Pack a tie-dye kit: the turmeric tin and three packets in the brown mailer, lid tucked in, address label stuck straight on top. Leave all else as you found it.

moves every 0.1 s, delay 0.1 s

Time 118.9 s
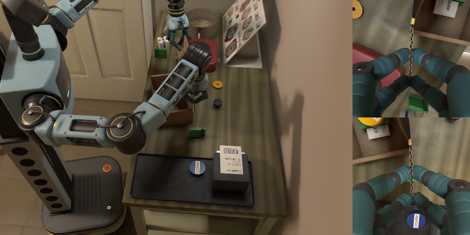C551 R519709443502598521600499495000t518494630i519507631m481508631r481495631e468675377 L506710514509598481408500461000t519506630i519493631m481492631r481505630e430661552

R488500502501525500500r500534475 L489499494500475500500m500534476
R488500502501525501500 L490499493500475500500
R488500503501525501500 L491499492500475500500
R489500504500525500500e498494497 L491499492500475500500
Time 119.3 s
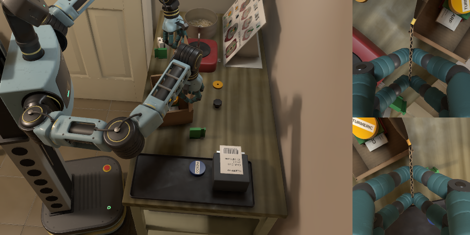C551 R515709444507598520595499467000t518494630i519507631m481508631r481495631e467675373 L503710513514598484423501436000t519506630i519493630m481492631r481505630e426658554

R489500505500525500500 L492499491500475500500
R490500506500525500500 L492499491500475500500
R490500506501525500500 L493499491499475500500
R490500507501525500500 L493499490499475500500
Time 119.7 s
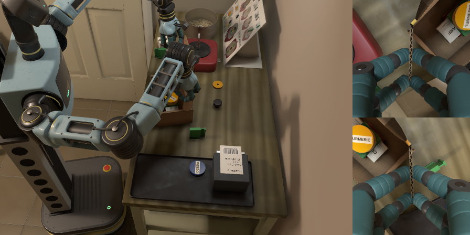C551 R512709445513598517581499442000t518494630i519507631m481508631r481495631e466673372 L500710510518598489444501417000t519505630i519493631m481492631r481505630e424656554

R491500507501525500500 L494499490499475499500
R491500508501525499500 L494500489500475499500
R490501508501525499500 L493500489500475498500e499488491
R489502508501525497500t500522487i500466475m500466475 L493501488500475497500e498487491
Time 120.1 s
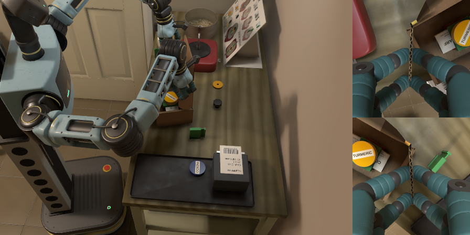C551 R509709448518598513562499421000t518494630i519507631m481508631r481495631e467672373 L499710507521598494469500405000t519505630i519493631m481492631r481505630e423653553

R488503508502525495500 L492502488500475495500e496487492
R487504508503524493500 L491503488499476493500e495487493
R487505507504523492500 L490503488499477491500
R486506507505522490500 L488505488499478489500
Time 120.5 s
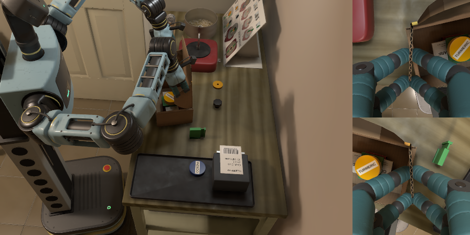C551 R506710450527596509538498407000t518494630i519507631m481508631r481495631e467670374 L497711503528596500497501400000t519505630i519493631m481492631r481505630e422648550

R484508506506521488500 L487507488499479487500r500471479
R482510505506518485500 L485510489499482484500
R481513503507515483500 L483512490500485482500e493495502
R480516500506509480500 L481514493501491479500e493498504
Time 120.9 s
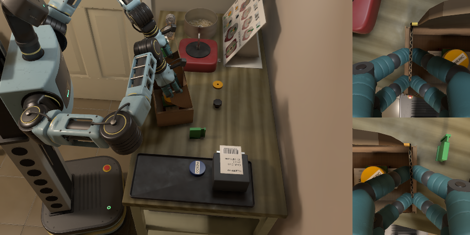C551 R501713452542590507515500401000t518494630i519506631m481508631r481495631e466670373 L493713500542590508520499402000t519506630i519493630m481492631r481505630e419644549

R480518497505503478500 L480517495503496478500e497505508
R482519495503497478500 L481517498504502479500e498510511
R485517494501494480500 L483516500506506481500e501516514
R489514494499493485500 L487512501506507486500e502517514
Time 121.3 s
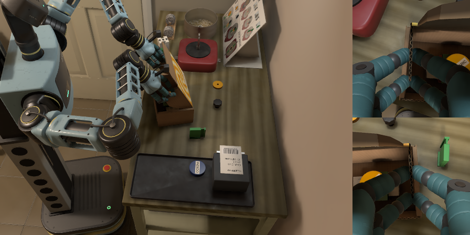C551 R496718452563577510513502401000t518494630i519506631m481508631r481495631e465671371 L487719499562577513523498403000t519506630i519493630m481492631r481505630e417644551

R492509495499494490500 L491508501504506490500e503515511
R495505497 Le502509507
hold
hold
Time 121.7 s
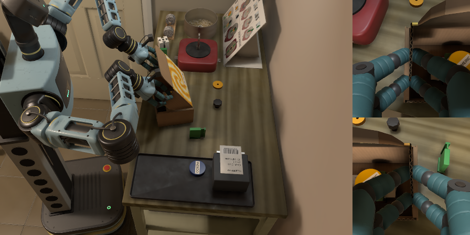C551 R494721451571570514519500402000t518494630i519506631m481507631r481495631e465672368 L485721499571570512516500401000t519506630i519493630m481492631r481505630e418649555

hold
L499499499500500500500
hold
Lt500488494i500518490m500519490r500484491
Lt500501500i500501500m500499500r500499500
Lt500502500i500498500m500498500r500502500
Lt500504500i500496500m500496500r500504500
Lt500510500i500490500m500491500r500511500
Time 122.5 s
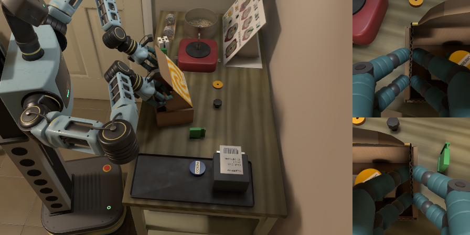C551 R493721451571569514519500402000t518494630i519506631m481507631r481495631e465672368 L485721499571570512516501401000t519508631i519491631m481490631r481507631e418649555

Lt500523500i500477499m500478499r500524500
Lt500530500i500469500m500469500r500532501
Ri500466476m500466474r500533476 Lt500525500i500474500r500527500
hold
